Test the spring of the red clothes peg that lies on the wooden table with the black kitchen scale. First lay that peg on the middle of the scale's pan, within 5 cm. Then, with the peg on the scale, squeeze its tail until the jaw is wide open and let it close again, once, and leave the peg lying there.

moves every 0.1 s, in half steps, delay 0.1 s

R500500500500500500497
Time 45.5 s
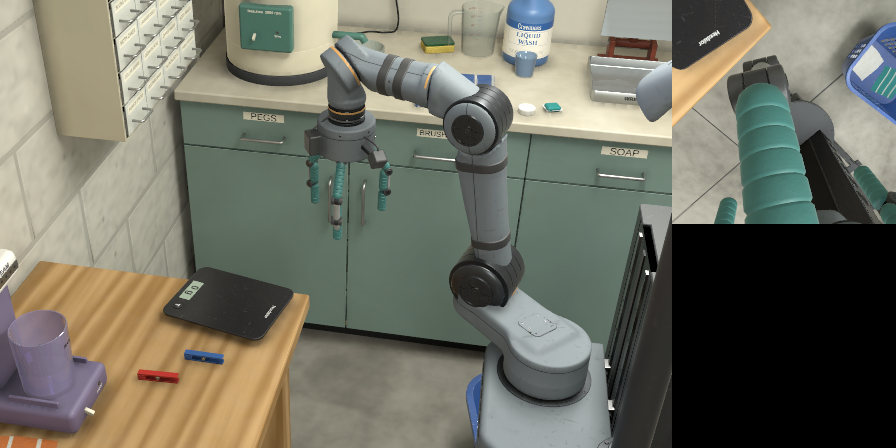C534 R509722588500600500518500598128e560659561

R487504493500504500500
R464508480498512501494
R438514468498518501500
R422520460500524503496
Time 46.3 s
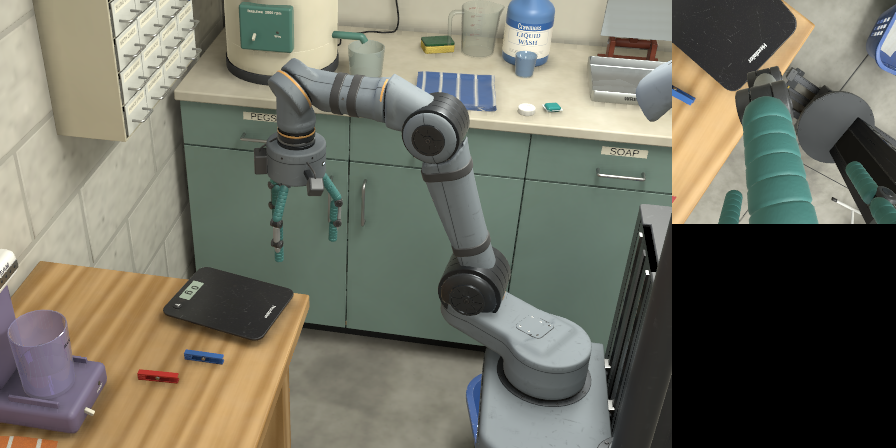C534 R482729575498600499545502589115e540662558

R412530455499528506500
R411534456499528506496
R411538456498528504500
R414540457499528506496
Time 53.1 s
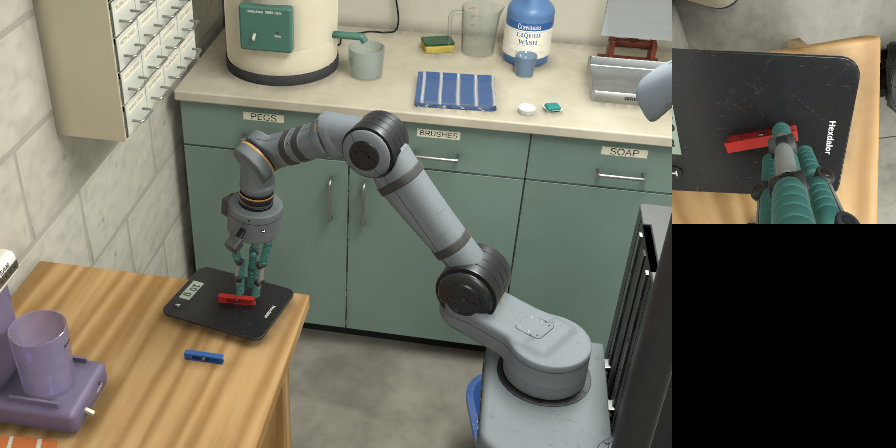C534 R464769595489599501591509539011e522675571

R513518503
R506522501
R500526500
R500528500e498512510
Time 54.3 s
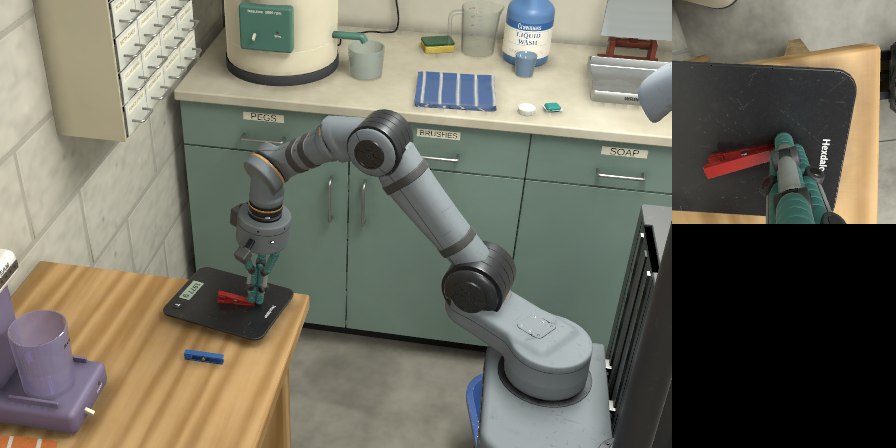C534 R465774596488599501591510539002e522676573

R500488500
R503474500
R504460499500500500540
R506440501500500500540
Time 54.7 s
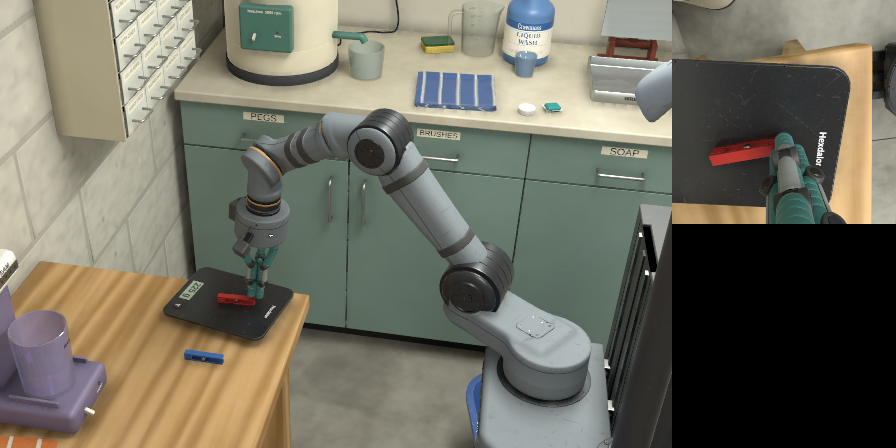C534 R466769596489599501592510539003e524674572

R507426499500500500540
R507420499500500500540
R509422498499500498540
R507436499499500498540
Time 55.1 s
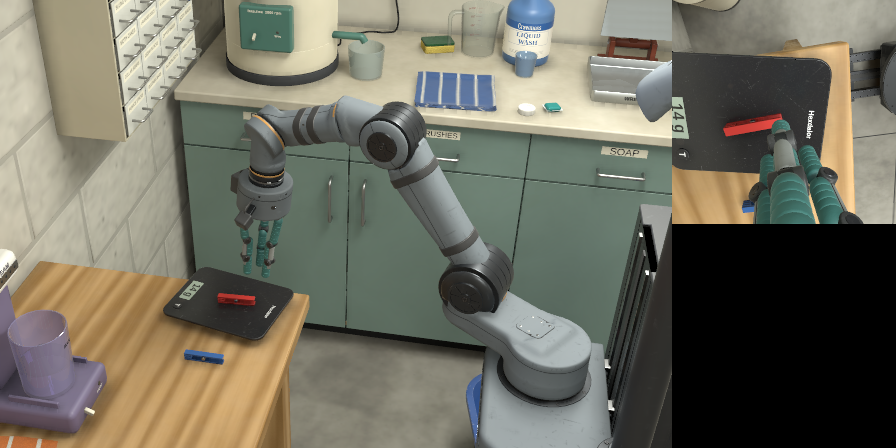C534 R468752595489599501592510539034e528670570

R504452499500500500540
R502474499502500499540
R500492500500500497540
R500502500499500498540
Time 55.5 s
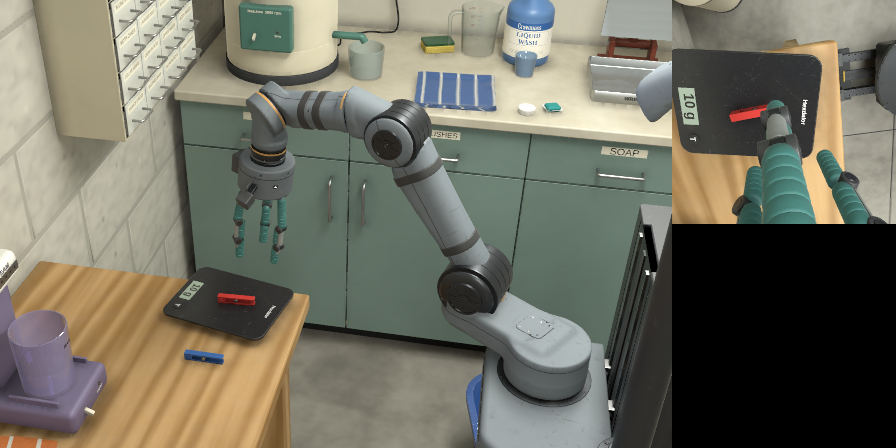C534 R468745595489599501592509539070e529670569

R498502501500500500540
R500500500500500500540
R499500498500500500540
R500502500
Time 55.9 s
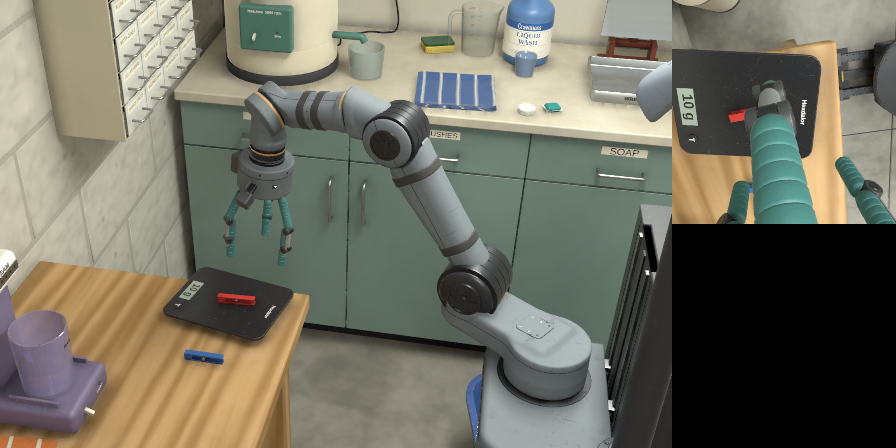C534 R468745595489599501592509539106e529670569

hold
hold
hold
hold
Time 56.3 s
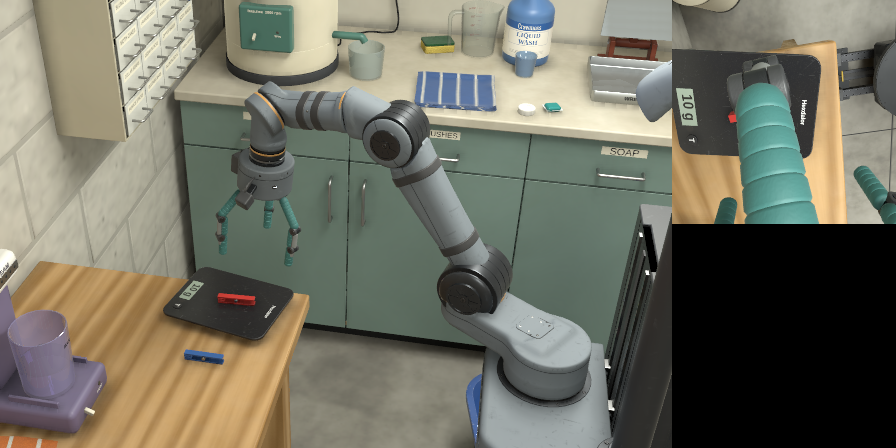C534 R468745595489599501592509539128e529670569

hold
hold
hold
hold
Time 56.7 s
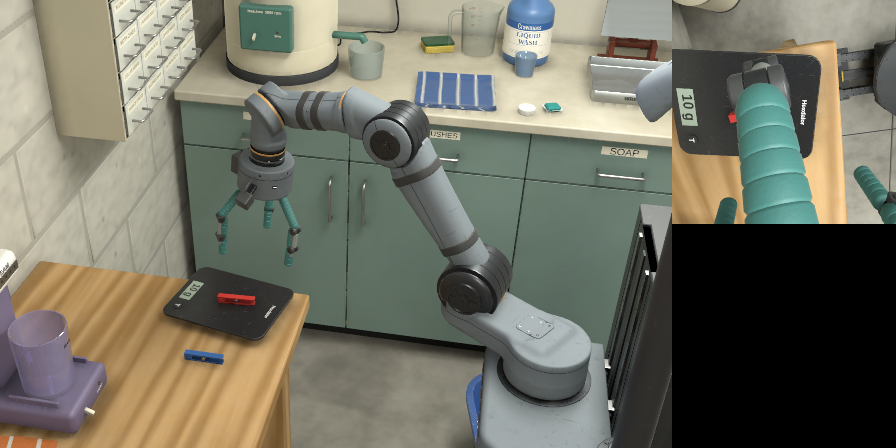C534 R468745595489599501592509539128e529670569

hold
hold
hold
hold
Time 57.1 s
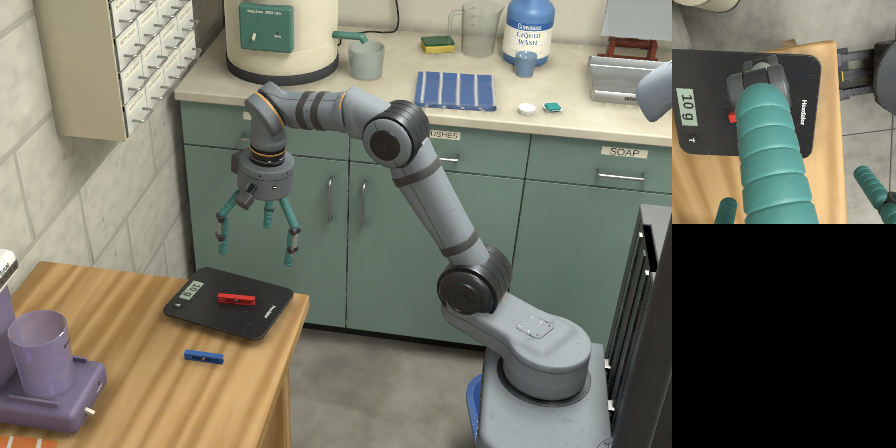C534 R468745595489599501592509539128e529670569

done
